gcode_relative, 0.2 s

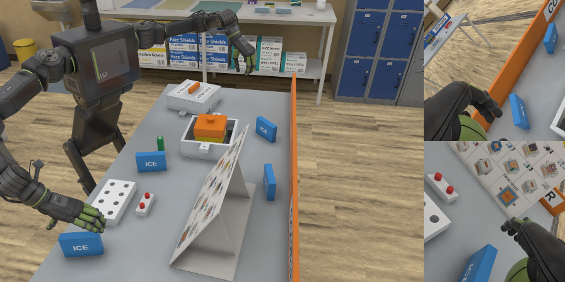R 510 -478 115, 0 0 -100, 72 70 0, 96, tips 15 -28 114, 21 124 112, 4 126 112, -13 123 112, -28 117 92. L 467 388 296, 0 0 -100, -100 0 0, 30, tips 15 -24 125, 23 -69 126, 6 -69 125, -10 -40 66, -22 -39 59. Base. Camera 1240 -730 865, -53 63 -57, 77 64 -1

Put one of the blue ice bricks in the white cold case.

T1 G91 G1 X-0.5 Y0.3 Z-1.9
T1 M100 (index) 0.0 -1.3 1.8
T1 M100 (middle) 0.0 -2.0 2.4
T2 G91 G1 X0.0 Y0.0 Z0.0 A0.0 B0.0 C0.0 S30.4
